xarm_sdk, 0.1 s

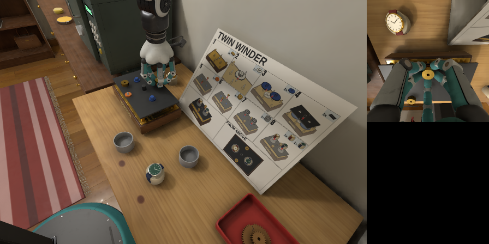R 582 283 96, 0 0 -100, -74 -67 0, 26, tips 0 -21 146, 21 -7 147, 13 17 146, -13 17 146, -20 -6 146. Camera 396 -240 505, 33 57 -76, 89 -45 5
arm.set_servo_cartesian([581.5, 282.7, 95.6, 179.8, 0.2, -47.6])
arm.set_gripper_position(142)
arm.move_thumb(0.0, -21.1, 146.2)
arm.move_index(21.4, -6.8, 147.2)
arm.move_middle(12.9, 17.3, 146.4)
arm.move_ring(-12.6, 16.8, 146.5)
arm.move_little(-19.7, -6.1, 146.1)

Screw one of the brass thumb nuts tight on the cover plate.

arm.set_servo_cartesian([582.0, 282.5, 96.5, 179.8, 0.2, -37.6])
arm.set_gripper_position(158)
arm.move_thumb(0.0, -22.5, 146.2)
arm.move_index(22.9, -7.4, 147.4)
arm.move_middle(14.1, 19.1, 146.6)
arm.move_ring(-13.6, 18.0, 146.9)
arm.move_little(-21.4, -6.6, 146.2)
